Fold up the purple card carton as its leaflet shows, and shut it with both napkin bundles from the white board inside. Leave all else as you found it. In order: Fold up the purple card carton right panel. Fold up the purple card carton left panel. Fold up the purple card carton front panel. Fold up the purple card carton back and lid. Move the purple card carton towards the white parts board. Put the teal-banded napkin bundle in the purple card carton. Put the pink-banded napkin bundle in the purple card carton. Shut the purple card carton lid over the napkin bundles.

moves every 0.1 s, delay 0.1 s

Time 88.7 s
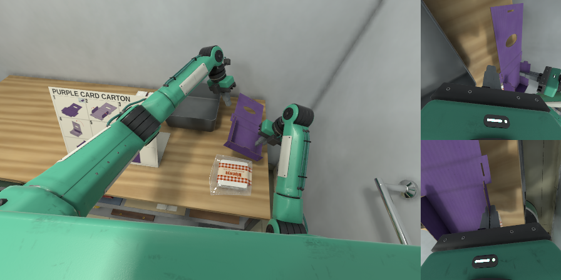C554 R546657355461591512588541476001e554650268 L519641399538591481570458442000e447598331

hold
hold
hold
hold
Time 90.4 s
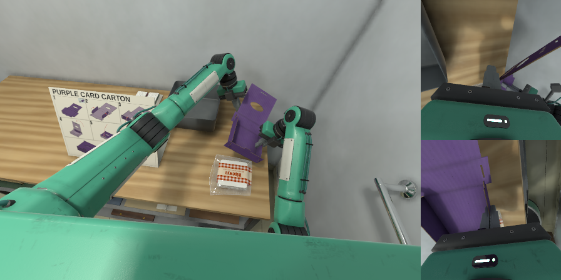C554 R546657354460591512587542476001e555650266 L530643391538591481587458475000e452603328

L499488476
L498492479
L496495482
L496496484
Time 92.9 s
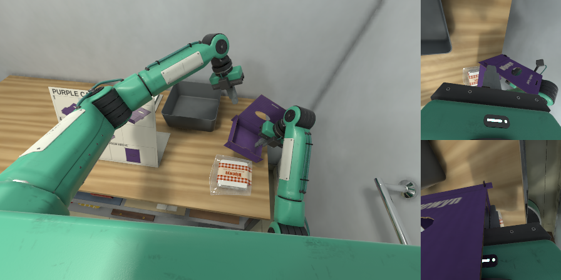C554 R546657354460591512587542476001e555650266 L523623382538590481588458478000e428584337

Le495465506
Le498463505
Le502466504
Le505465503
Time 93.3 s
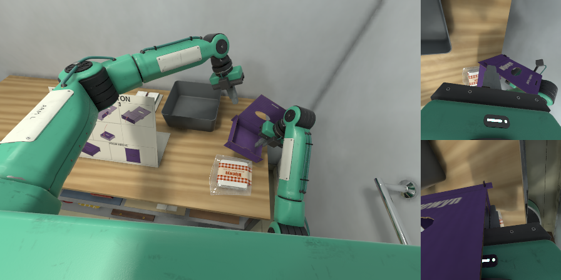C554 R546657354460591512587542476001e555650266 L523623382539590481588458478000e425568340

Re501499501 Le507466502
Le510467501
Le512470500
Le512474499
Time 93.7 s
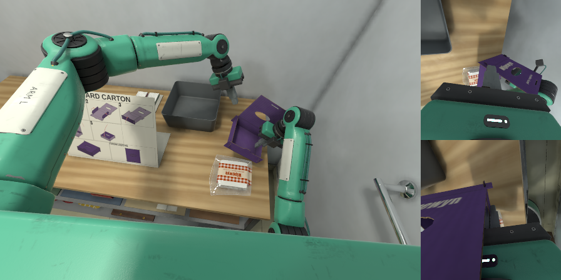C554 R546657354460591512587542476001e555650266 L523623382539590481588458478000e428549340

hold
hold
hold
hold
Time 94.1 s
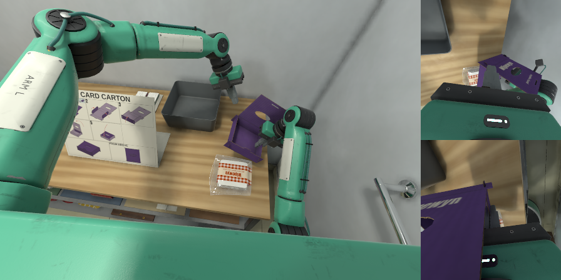C554 R546657354460591512587542476001e555650266 L523623382539590481588457478000e429546340

hold
B500503496
B498511486
B496523471
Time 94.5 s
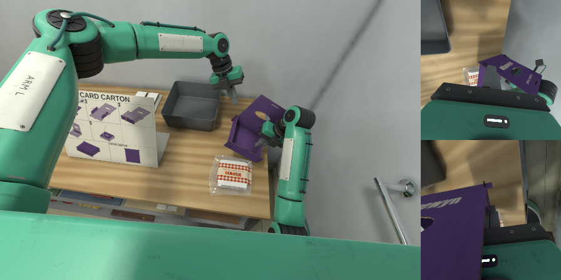C554 R546657354460591512587542476001e555650267 L523623382539590481588458478000e429546340

B494534457
B493544444
B492551435
B492555429
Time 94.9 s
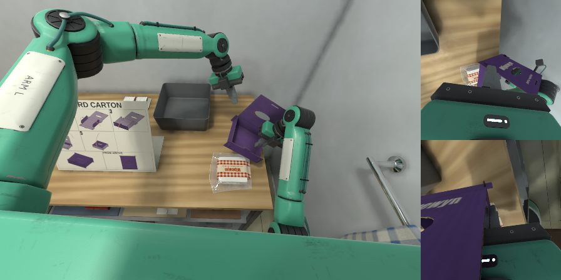C554 R546657354460591512587542476001e556650268 L522623382539590481588458478000e428546339

B492557427
B492556429
B492551435
B493544443
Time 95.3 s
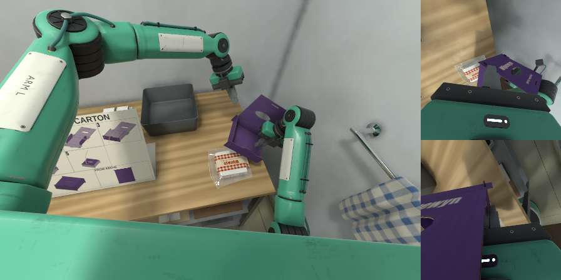C554 R546657355460591512587542476001e557650268 L523623383539590480588457478000e430546339

B494535454
B496524468
B498512484
hold
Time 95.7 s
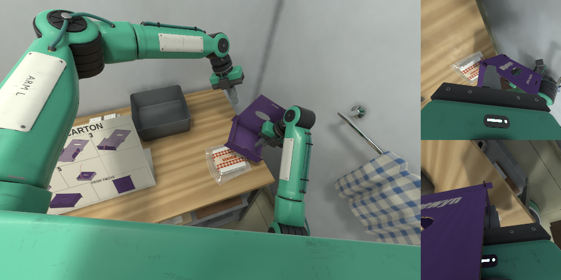C554 R547657355460591512587542476001e556650267 L523623383539590481588457478000e431546340

hold
hold
hold
hold
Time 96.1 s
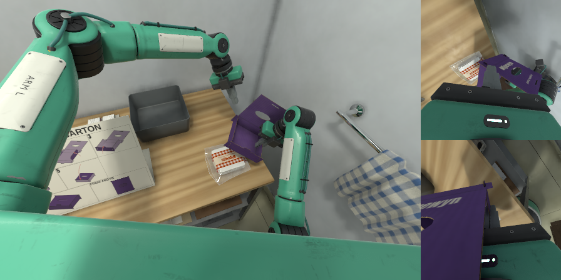C554 R546657354460591512587542476001e555650266 L523623382539590480588458478000e429546340

hold
hold
R484500499500497497500 L477502500500497502540
R468500499500494494500 L454505502501495504540e468495496
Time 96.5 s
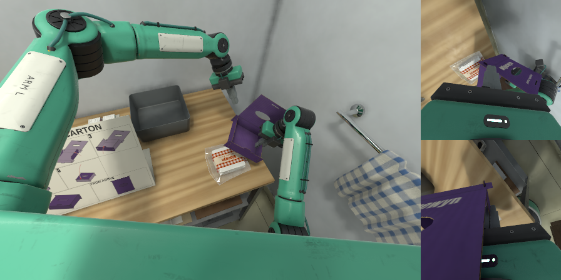C554 R546657354460591511588542476001e555650266 L522623382539590481588458478000e429546340

R458500499499493492500 L442506503501494505540e462492493
R459500498499493492500 L443505502501493505540e465491492
R461501498500492492500 L444506503501493505523e465494491
R462500499500492492500e496495511 L445507503501494505500e467496490
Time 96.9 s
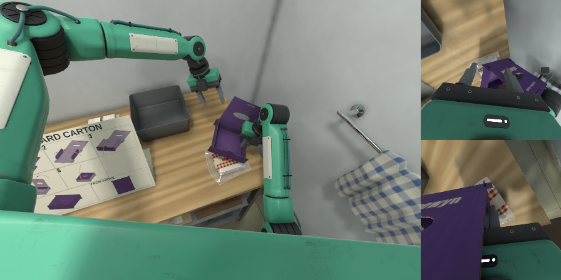C554 R529658354470595507594531485001e551649268 L499626384534593486593464487067e415542337

R462500499499493492500e502494514 L446507503500494505500e469497490
R463501499499493493500 L446507503500493505500e471498489
R462501499500492493500e492492515 L445506502501493506500e472497488
R461499499500492493500e496490519 L445506502501494506500e472499487
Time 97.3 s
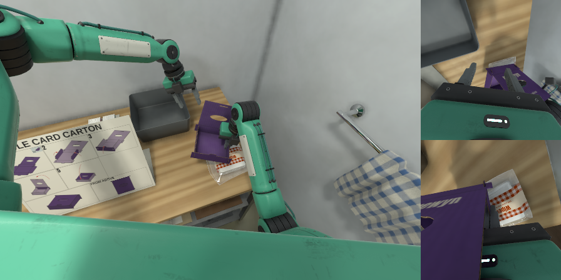C554 R512658354481598503598519496001e549647272 L475630386528595490596471496067e400540332

R462499499499493493500e494489520 L445506502501494505500e470509487
R463500499499493493500e492487522 L446507503501493505500
R462502499500493493500e496485524 L446507503501493505500
R465506499500493493500e498484525 L446506502501494505500e475509486
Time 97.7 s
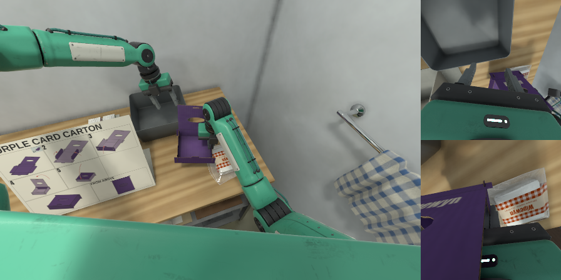C554 R496659354493600501600507507001e546643280 L451633387522597493597478505067e386541326

R474517499499494495500e496489516 L446506502501494506500e474515485
R482527500500496497500 L445506503501493506500e479512487
R491531499 L446506504501492506500e484504488
R498528498 L447506505501492506500e485509489
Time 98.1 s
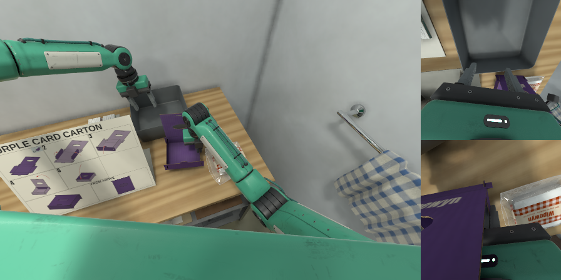C554 R486668354501600500599499514001e545638286 L428636389515599496598486514067e375544318

R501521498 L446507505501492507500e484515488
R501514499 L449508505501492506500e489512492
R501506500500500500500 L468505503501495504500e496507498
L490500501e501501501
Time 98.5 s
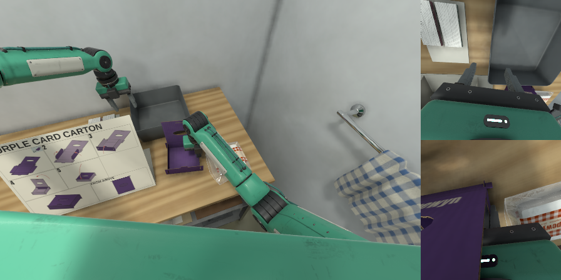C554 R485675354500600500599500514001e545640284 L405640391507600499596494526067e368548313

Le503500503
R502502499
R502502499500500500515 L498500500
R502500499 L480507502500498501500
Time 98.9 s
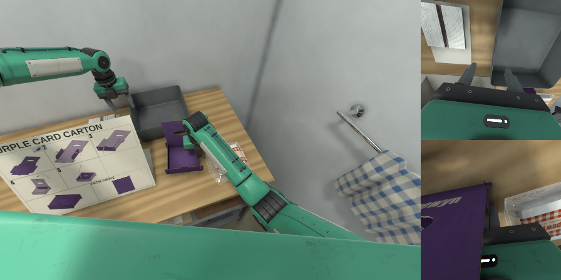C554 R485676354500600500599500514001e545640284 L405640392506600499596494526067e368548313

R502495499500500501500 L461515504500496503500
R501479499499500504500 L454523505500496503500
R502462498499500507500e507495509 L456527507501496503500e503517504
R506456499498500511500e516494513 L459531507501497503500e507519507
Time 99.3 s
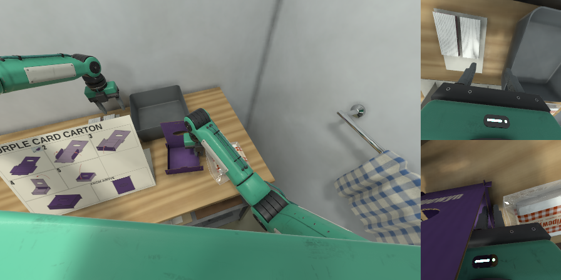C554 R485670354496600500599504514016e545640284 L389648394503600499595497530067e367552312

R512460502497500514500e522494514 L463532507501498502500
R517467504496500515500e528493515 L473534505501498501500
R518473506495500515500e533491515 L483533503
R518477509495499515500e533489516 L492521500
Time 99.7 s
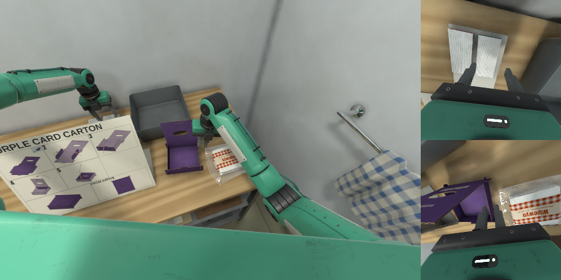C554 R490655355477597495596524513016e555638289 L374663397501600500594499534067e369561314

R516477512495499515500e531486517
R513478515494500515500e528483519 L501498499
R510480516494500514500e523482519 L501498499500500501500
R506488511496500509500e513488513
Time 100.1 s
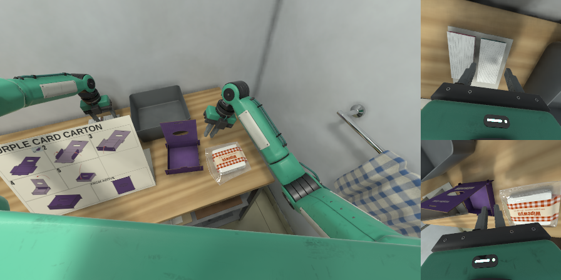C554 R496646361456589487589545511016e568633296 L373666397501600500594499534067e370565315

hold
hold
hold
hold
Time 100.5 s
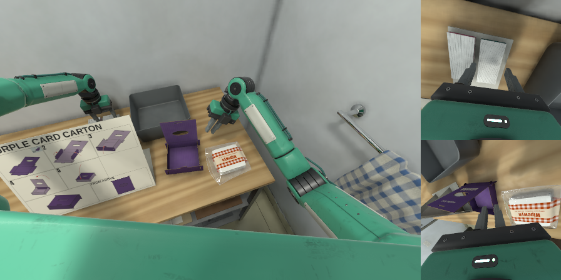C554 R497644363452586485586550510016e572630299 L373666397500600500594500534067e371565315

R502499499 L502498499
L503497499
R502500499 L503497499
hold
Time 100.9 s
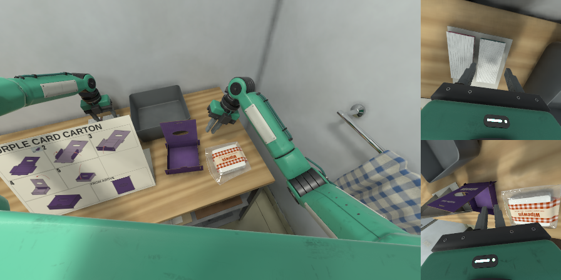C554 R497644363452586485586550510016e572630299 L373666397500600500594500534067e370564315

hold
hold
L501503498
L500508498
L500509499
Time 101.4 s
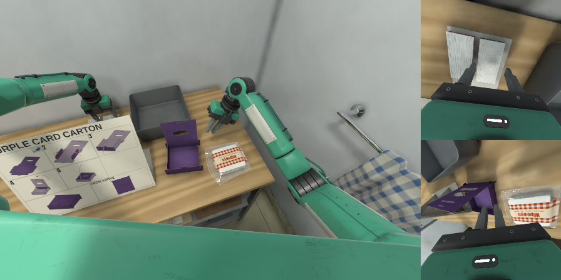C554 R497644363452586485586550510016e572630299 L373667397500600500594500534067e371565315

L501508499
L501509499
L501510499
L501506498
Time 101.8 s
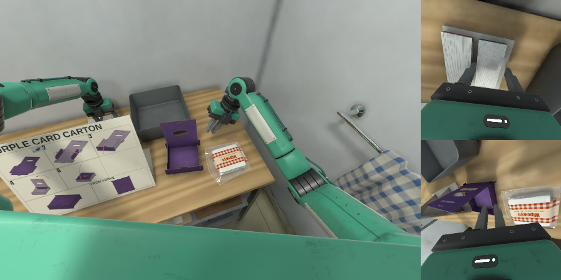C554 R497644363452586485586550510016e572630298 L373671397500600500594500534067e372568316

hold
L501498498501500500500
hold
hold
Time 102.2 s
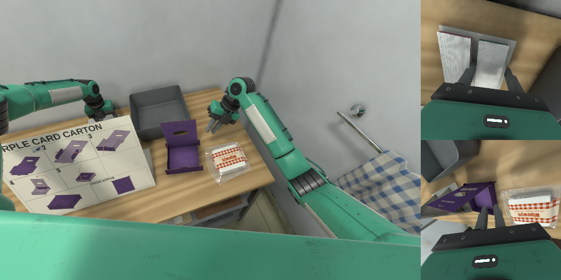C554 R497644363452586485586550510016e572630298 L373673397500600500594500534067e372569316

L501498499500500500478
hold
hold
hold
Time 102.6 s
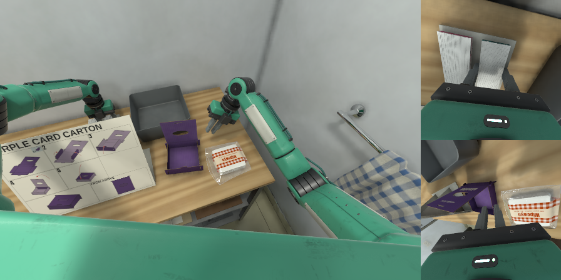C554 R497644363452586485586550510016e572630299 L373673397500600500594500534052e372569316

L501495499
L501476499
L503455498500500500490e491475496
R501498498 L511447495e489469492
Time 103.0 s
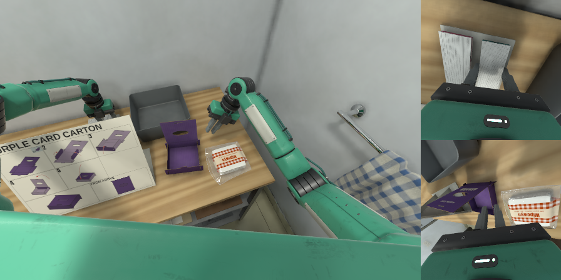C554 R497644363452586485586550510016e572630298 L373670397500600500594500534052e371567315

Re499499501 L522451493500501500500e493472494
L534460491499502500500e497477497
L542468490499502500500e501480500
L546472489500502500500
